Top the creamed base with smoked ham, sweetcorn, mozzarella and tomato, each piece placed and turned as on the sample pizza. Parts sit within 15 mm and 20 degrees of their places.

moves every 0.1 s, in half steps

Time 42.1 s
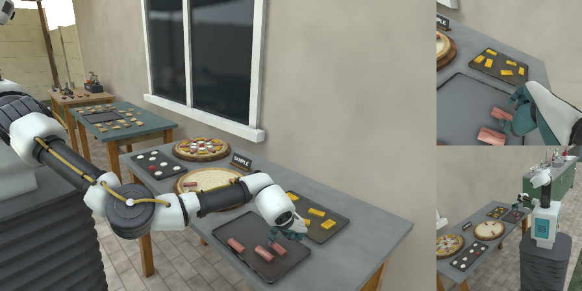C521 R548629406485597521583500556020t515522624i515571625m506544574r490540566l479539559e457577365

R496496501
hold
R496508501
R496530501
R495542503t500505500i500496500
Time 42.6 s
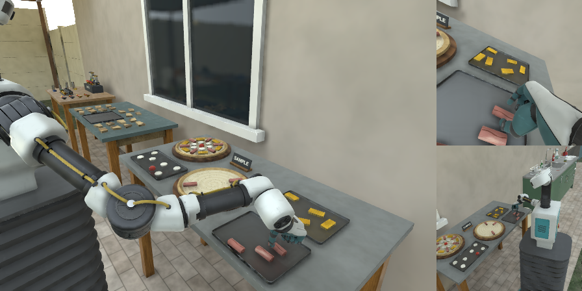C521 R548633406485597521583500556020t515522624i515571625m506544574r490540566l479539559e457578367

R496538501
R496524501t500505500i500496500
Rt500505500i500496500
Rt500504500i500496500
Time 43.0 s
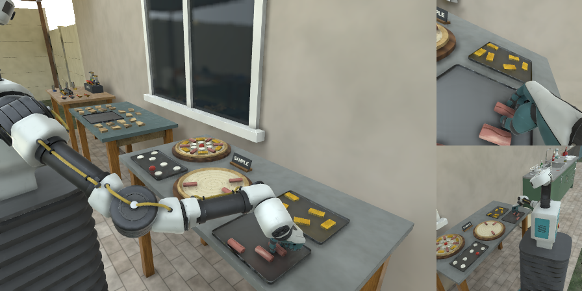C521 R548637406485597521583500556011t515529625i515566625m506544574r490540566l479539559e457580370

Rt500504500i500496500
Rt499504500i500496500
Rt500503499i500497499m500500499
Rt500504499i500497499m500500497r500501498l500500498
Rt501506499i501495499r500500497
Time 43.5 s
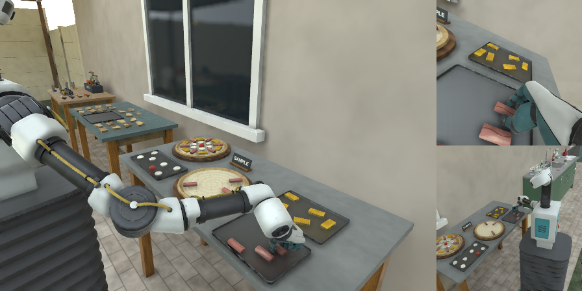C521 R548637406485597521583500556008t515531625i515564625m506544573r490540565l479539559e457580370

Rm500500497r500500497l501500497
Rt500505499m500500497r500500497
Ri500495499r500501498l500501498
hold
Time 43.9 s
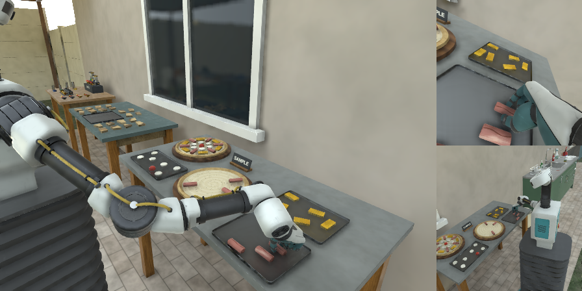C521 R548637406485597521583500556007t515532625i515563626m506544569r490541561l479540555e457580370

hold
R495482503
R493464503
R489442512
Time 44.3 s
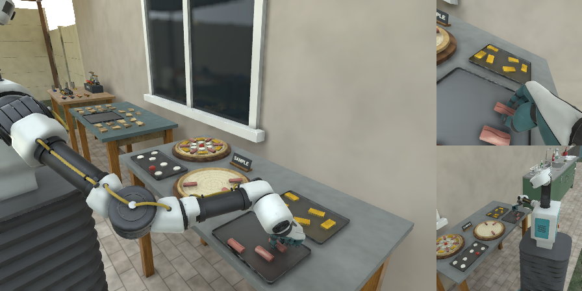C521 R548635407485597521583500556007t515532625i515563625m506544569r490541561l478540555e457579368

R480430524
R463434553
R449448577500498500500
R439468597
